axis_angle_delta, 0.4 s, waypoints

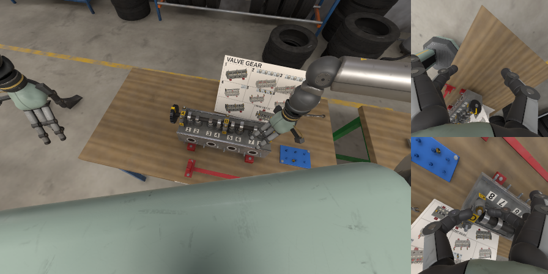R 377 -328 187, 0 1 -100, -29 96 1, 24, tips 0 -21 129, 23 91 137, 0 21 131, -23 91 138. L 490 452 315, 0 1 -100, 99 16 0, 83, tips 0 52 145, 23 -102 130, 0 -49 146, -23 -102 129. Base. Camera 116 -8 778, 44 -6 -90, -13 -99 0

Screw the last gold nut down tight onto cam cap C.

right position: 0.0 -0.1 1.5; rotation: -0.97 0.23 0.01 0.5; gripper: 2.3; thumb: 0.0 -0.1 0.0; index: 0.0 1.1 -0.8; middle: 0.0 -0.1 0.0; ring: 0.0 1.0 -0.8
left position: 0.0 0.0 0.0; gripper: 8.4; thumb: 0.0 0.0 0.0; index: 0.0 0.0 0.0; middle: 0.0 0.0 0.0; ring: 0.0 0.1 0.1
base: 0.0 0.0 0.0
